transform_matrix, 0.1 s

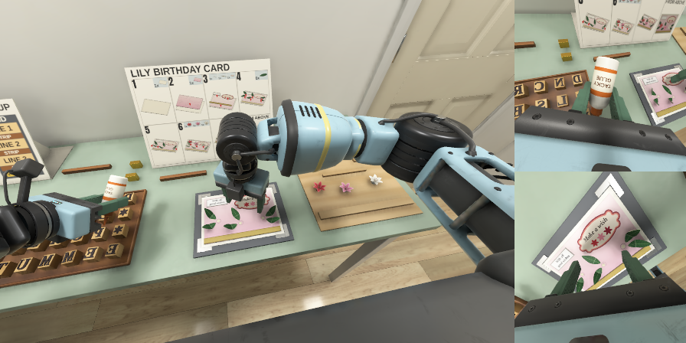R 464 -29 53, 0 -1 -100, -51 -86 1, 75. L 487 261 109, 67 -33 -66, -43 -90 1, 33. Base. Head -10 49. Camera 199 -14 478, 64 -12 -76, -18 -98 0
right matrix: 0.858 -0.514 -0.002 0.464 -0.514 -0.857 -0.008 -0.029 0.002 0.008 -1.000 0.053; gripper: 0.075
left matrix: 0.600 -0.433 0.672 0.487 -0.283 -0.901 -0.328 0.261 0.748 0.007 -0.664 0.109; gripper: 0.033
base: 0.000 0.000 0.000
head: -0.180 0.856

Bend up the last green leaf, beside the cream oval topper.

right matrix: 0.980 -0.199 0.010 0.482 -0.199 -0.980 0.008 0.016 0.008 -0.010 -1.000 0.048
left matrix: 0.599 -0.434 0.673 0.487 -0.282 -0.901 -0.330 0.261 0.749 0.007 -0.662 0.110; gripper: 0.023
head: -0.178 0.857
